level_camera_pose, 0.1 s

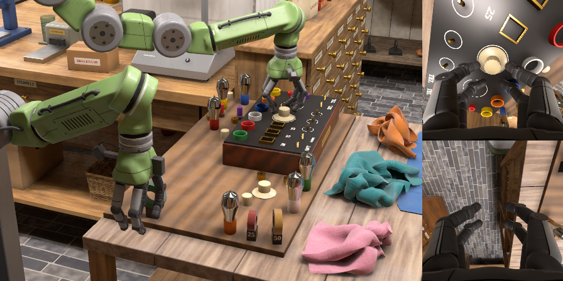R -135 669 1074, 0 100 0, 38 0 93, 40, tips 18 -28 146, 18 28 146, -18 28 146, -18 -28 146. L 195 707 1717, 0 100 7, -99 1 -14, 42, tips 18 29 146, 18 -29 146, -18 -19 146, -18 19 146. Base. Camera 821, 0 43 90, 100 0 0
R466667519500600500538500593040t500500500i500500500m500500500r500500500 L549677679500600507401501486042t500500500i500500500m500500500r500500500 B500500500

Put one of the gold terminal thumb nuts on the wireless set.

R466667518500600500538500592040 L549676679500600507401501486042t500499500i500501501m500493500r500507500
